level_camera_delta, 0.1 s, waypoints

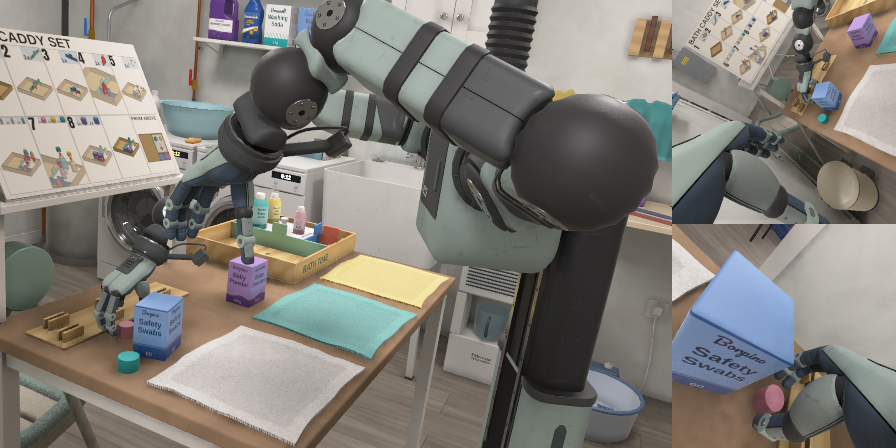R -304 457 917, 0 100 0, -61 0 -80, 40, tips 13 13 105, 20 66 105, 5 66 106, -8 34 55. L -107 196 611, 0 100 0, 77 0 -63, 81, tips 13 10 103, 18 -89 104, 3 -89 105, -11 -90 102. Base. Camera 480, 3 25 97, 99 -12 0

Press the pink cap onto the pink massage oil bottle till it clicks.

R501504500500500500499t500500500i500501500m500500500r500500500 L500500501 B500500500
